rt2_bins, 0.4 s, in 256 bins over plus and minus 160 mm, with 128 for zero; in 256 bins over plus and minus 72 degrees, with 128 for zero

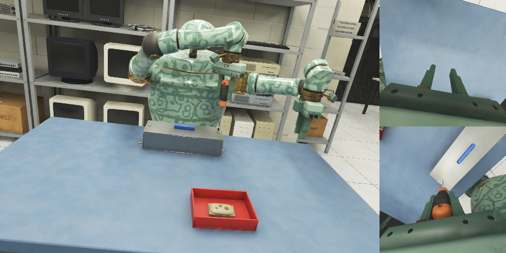R 416 128 230, 0 0 -100, -58 -81 0, 31. L 519 399 150, -1 0 -100, 100 -1 -1, 36. Base. Camera 1376 -27 463, -93 4 -36, 0 99 12

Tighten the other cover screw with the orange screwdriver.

0 129 128 128 128 128 85 255 128 128 128 128 128 128 172 128 128 128
